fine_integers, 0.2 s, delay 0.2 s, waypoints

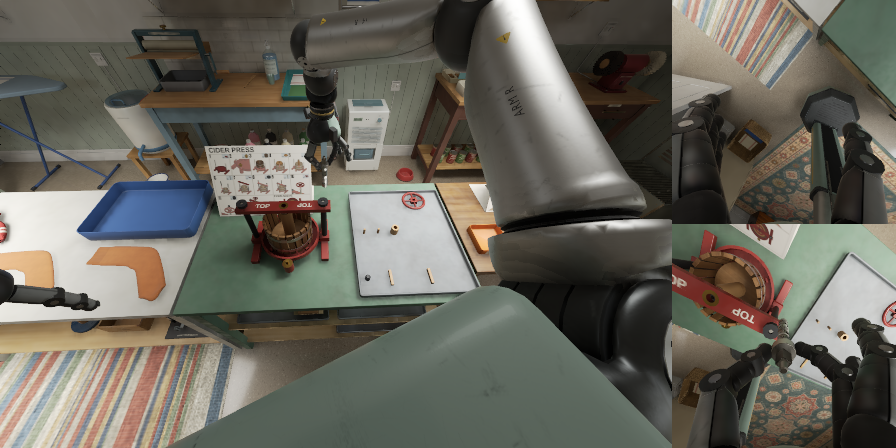R 666 -215 1168, 0 -1 -100, 22 -98 1, 21, tips 0 -21 145, 23 78 145, 0 18 146, -23 78 145. L 405 389 1218, -6 20 -98, 24 -95 -21, 126, tips 0 76 145, 23 -74 147, 0 -74 147, -23 -74 147. Base. Head -24 52. Camera 139 -13 1594, 55 -26 -79, -41 -91 2
66609,-21470,116791,31179,3398,4,2126,0,-2091,14453,2303,7765,14487,0,1805,14606,-2303,7810,14468,40524,38871,121805,-29101,-3575,470,12610,0,7570,14488,2303,-7406,14655,0,-7406,14655,-2303,-7406,14654,0,0,0,-4182,9067

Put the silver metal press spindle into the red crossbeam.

67442,-22059,116991,31190,3276,-16,758,0,-433,13785,2303,7846,14467,0,-595,13520,-2303,7777,14483,40910,38261,121805,-29189,-3575,561,12610,0,7570,14488,2303,-7406,14655,0,-7406,14655,-2303,-7406,14655,-2276,-10033,2397,-4089,9037
